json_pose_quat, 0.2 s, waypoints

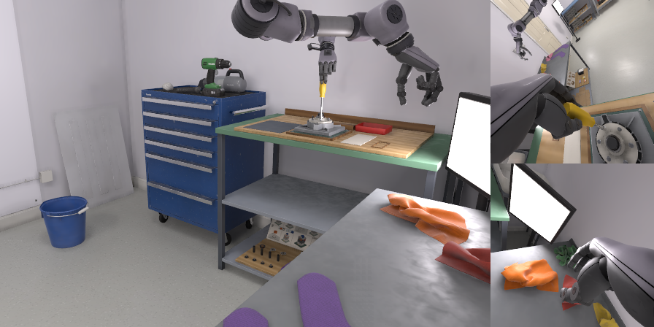R 380 -400 1120, 0 0 -100, 98 -18 0, 41, tips 15 19 124, 23 75 126, 5 75 125, -11 40 66, -27 38 59. L 410 379 1106, 6 -2 -100, 35 94 0, 20, tips 15 -28 124, 22 -64 125, 5 -62 125, -12 -43 56, -28 -40 50. Base. Camera -207 -1330 1243, 15 95 -29, 99 -15 1
{"right": {"position": [0.380, -0.400, 1.120], "rotation": [0.000, 0.767, 0.642, -0.001], "gripper": 0.041, "thumb": [0.015, 0.019, 0.124], "index": [0.023, 0.075, 0.126], "middle": [0.005, 0.075, 0.125], "ring": [-0.011, 0.040, 0.066], "little": [-0.027, 0.038, 0.059]}, "left": {"position": [0.410, 0.379, 1.106], "rotation": [0.030, 0.177, 0.984, -0.003], "gripper": 0.020, "thumb": [0.015, -0.028, 0.124], "index": [0.022, -0.064, 0.125], "middle": [0.005, -0.062, 0.125], "ring": [-0.012, -0.043, 0.056], "little": [-0.028, -0.040, 0.050]}, "base": [0.000, 0.000, 0.000]}

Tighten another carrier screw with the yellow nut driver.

{"right": {"rotation": [-0.001, 0.767, 0.641, -0.001], "gripper": 0.042, "thumb": [0.014, 0.018, 0.125], "middle": [0.005, 0.076, 0.125], "little": [-0.027, 0.037, 0.059]}, "left": {"position": [0.409, 0.379, 1.109], "rotation": [0.030, 0.159, 0.987, -0.003], "gripper": 0.005, "thumb": [0.020, -0.065, 0.108], "index": [0.020, -0.041, 0.116], "middle": [0.005, -0.046, 0.117]}}
